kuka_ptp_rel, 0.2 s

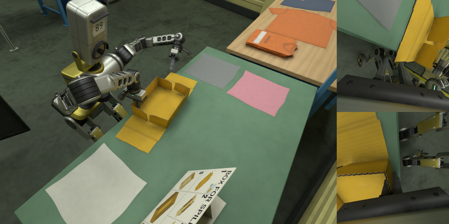R joints 134 8 -109 120 -56 63 7, 272 13 839, 4 0 -100, -100 2 -4, 2. L joints 139 111 -121 102 -56 103 -167, 285 410 835, 9 -71 -70, 8 -70 71, 29. Torso joints 219. Base. Camera 729 -552 1622, -28 59 -76, 89 45 2

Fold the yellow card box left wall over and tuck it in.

R: PTP_REL {A1 0.06, A2 0.05, A3 0.08, A4 -0.01, A5 0.09, A6 0.09, A7 -0.04}
R: GRIP(2.9)
L: PTP_REL {A1 2.55, A2 0.08, A3 -4.13, A4 -3.62, A5 -2.05, A6 0.67, A7 -3.76}
